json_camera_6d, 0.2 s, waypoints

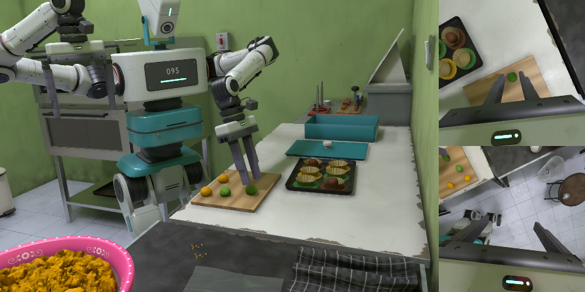R -342 -95 942, 7 96 28, -83 21 -52, 128. L 90 88 1034, 29 96 8, -65 25 -72, 41. Base. Camera 438, -7 -96 -28
{"right": {"position": [-0.342, -0.095, 0.942], "rotation": [0.558, 0.194, -0.807, -0.827, 0.208, -0.522], "gripper": 0.128}, "left": {"position": [0.090, 0.088, 1.034], "rotation": [0.703, -0.155, -0.695, -0.652, 0.251, -0.715], "gripper": 0.041}, "base": [0.000, 0.000, 0.000]}

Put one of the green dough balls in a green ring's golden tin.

{"right": {"position": [-0.342, -0.095, 0.941], "rotation": [0.558, 0.194, -0.807, -0.827, 0.208, -0.522], "gripper": 0.128}, "left": {"position": [0.092, 0.105, 1.038], "rotation": [0.702, -0.154, -0.695, -0.653, 0.251, -0.715], "gripper": 0.041}, "base": [0.000, 0.000, 0.000]}
